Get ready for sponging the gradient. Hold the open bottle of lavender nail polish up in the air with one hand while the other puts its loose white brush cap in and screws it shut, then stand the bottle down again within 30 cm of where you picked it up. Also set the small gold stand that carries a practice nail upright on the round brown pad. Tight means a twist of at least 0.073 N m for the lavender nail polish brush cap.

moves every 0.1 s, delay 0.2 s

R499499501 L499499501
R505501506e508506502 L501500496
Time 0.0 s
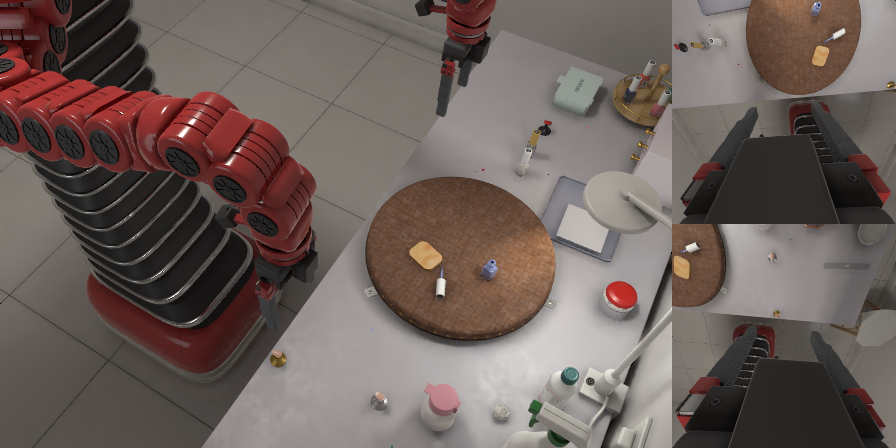C555 R484704360500600500448500415080e439636381 L553704465500600500448500415080e516638498

R515503513500501500492 L503502489499500499493
R527506523500503499500 L507505479497501497500
R537508531500506498489e532508519 L512508472494503495488e501501487
R545510537500509497500 L515510465490505491500e499511490
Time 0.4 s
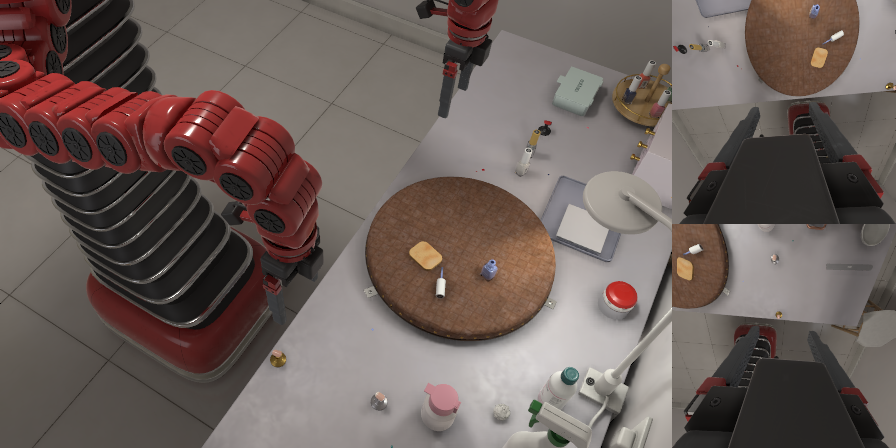C555 R487705362500600500447500415072e440637382 L554704463500600499448500415073e516638496

R549511540500513495485 L518510460486507487488
R549511540500517494500 L518510457483508484500
R550510541501519493484 L519509457481508482497
R550509539502522492500 L519507459481508480500
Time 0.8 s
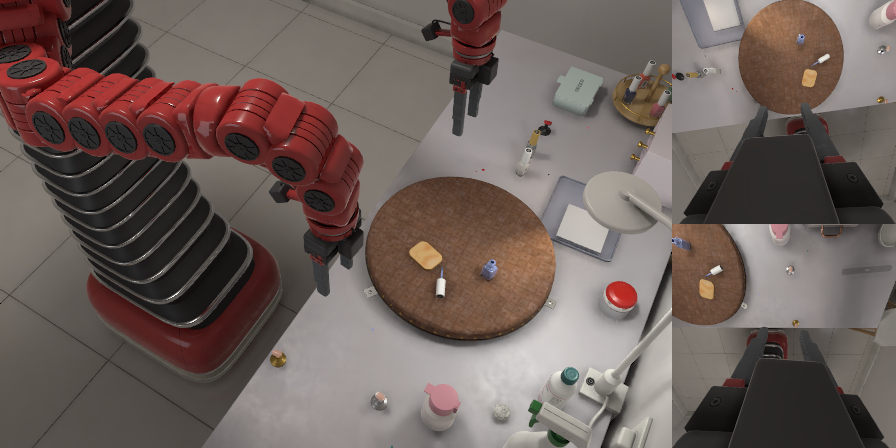C555 R502708374503600501438502421046e451639389 L559708451510599488443496418049e516640493

R551509539502523491493 L517505461481508480500
R550510539503525491500e529521528 L516504464481508479500e478564498
R552510539503526490500e528525529 L515501467481508479500e473573492
R552510538505530489500e526528529 L515501470480507478500e467579487
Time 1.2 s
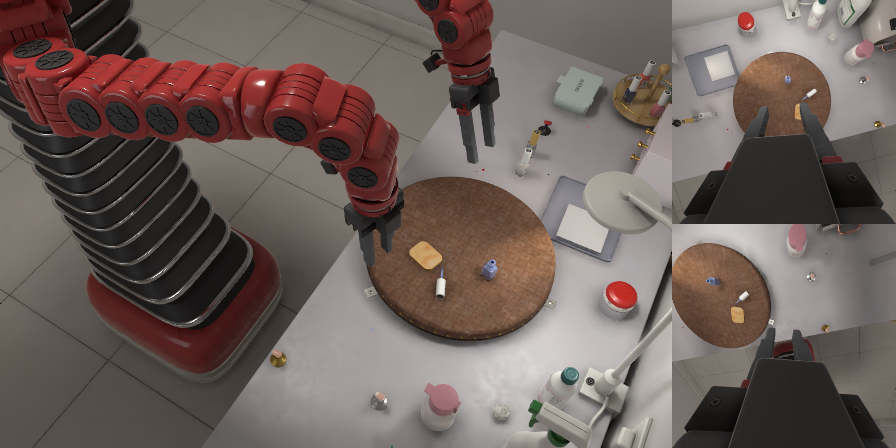C555 R519712387511599501421509439025e462640397 L566711437527590467434492425046e512649495

R552510537507533488500 L517501474480506477500e463574482
R548508534509536487500 L515500479481505477500e464563482
R543506530510537486500 L511498485485504479500e469549483
R534504522510534487500 L508499489488503483500e479538488
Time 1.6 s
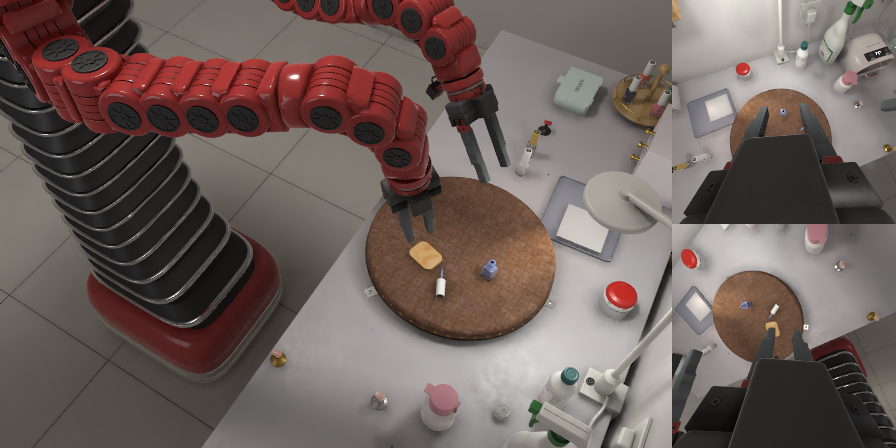C555 R537716399523597501407522471025e471647407 L570712426541574446426494434046e504671492

R526501514509527489500 L507497491491502487500e488527492
R516499507506518492500 L505498493494501491500
hold
R502499501501504497500 L500498499
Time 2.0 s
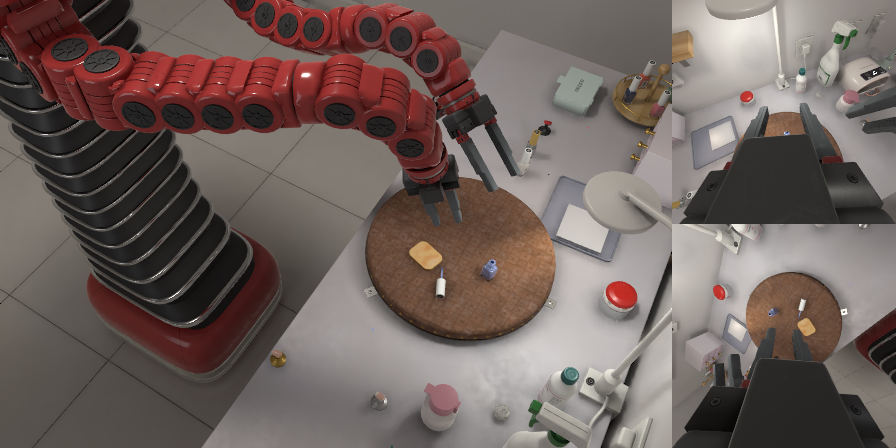C555 R548718407535594501407535509025e475652414 L573712422551557436422499437046e495684487

hold
hold
hold
hold
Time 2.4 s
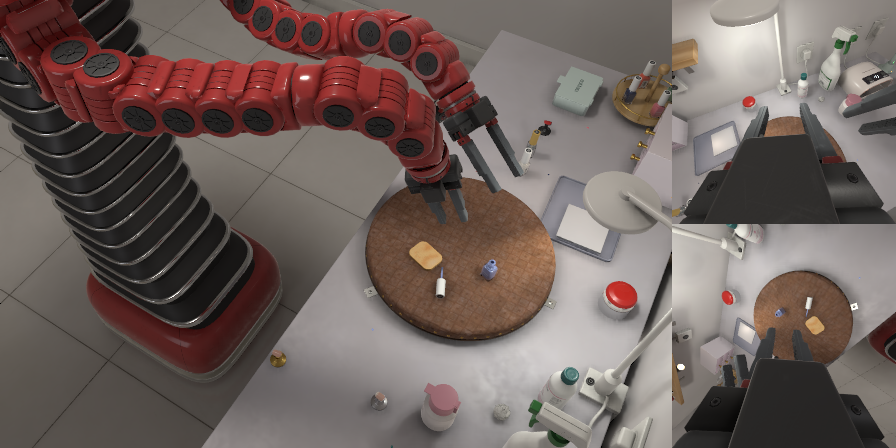C555 R550718407538592501409538515025e474654414 L574711421553554435422500437046e494687487

hold
R497498501 L498498499
L497497499
R497498500
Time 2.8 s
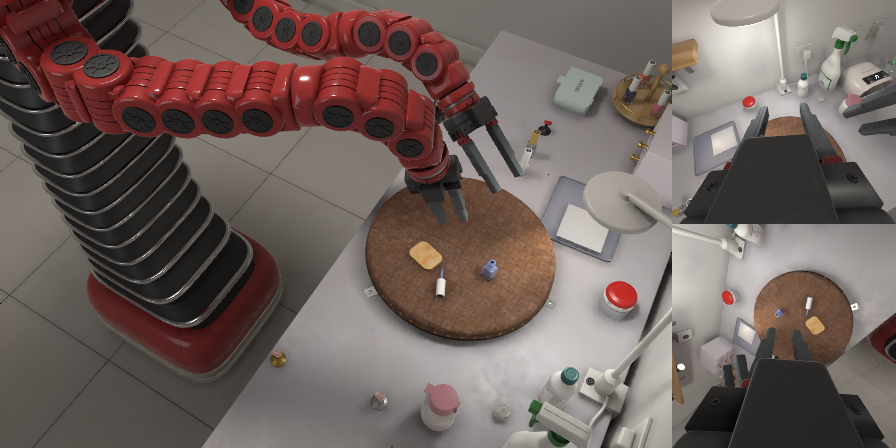C555 R550718407538592501409538515025e474654414 L574711421553554435422500437046e494687487

hold
R498498500
hold
hold
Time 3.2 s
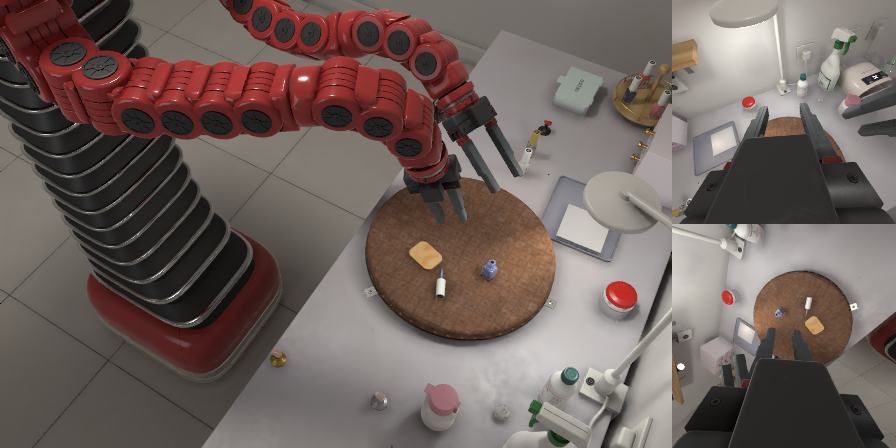C555 R550718407538592501409538515025e474655414 L574711421553554435422500437046e494686486

R498499500
R498502500e503504500 L499502500e503504501
R498507500e503509500 L499507500e503509501
R499514501e503515500 L499514500e503515501
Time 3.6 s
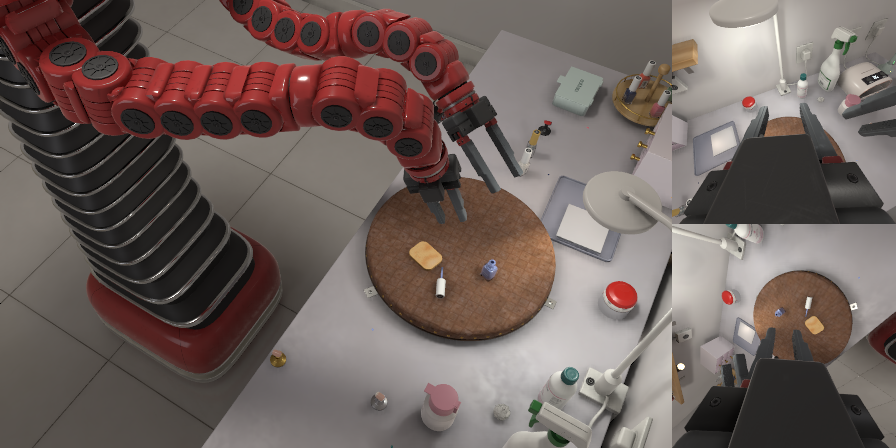C555 R550718407538592501409538515025e473655414 L574711421553554435422500437046e494686486

R499519500e503518500 L499520501e502520502
R499524500e503521500 L498524501e502523502
R499525500500500500500e502523500 L498526501e502525502
R498526500e502525500 L498526500e503526502
